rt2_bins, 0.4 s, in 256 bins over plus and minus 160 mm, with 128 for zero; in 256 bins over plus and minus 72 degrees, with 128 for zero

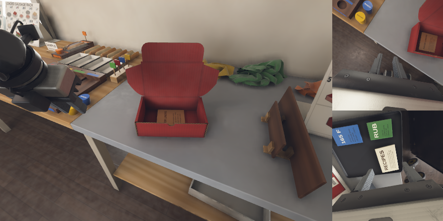R 120 -681 88, 0 0 -100, -93 37 0, 80. L 380 227 163, 42 -1 -91, -1 -100 0, 30. Base. Head 2 41. Camera 124 3 383, 76 3 -66, 4 -100 0

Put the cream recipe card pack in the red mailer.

0 128 128 121 129 128 128 69 128 128 128 128 128 128 186 128 128 128 128 128
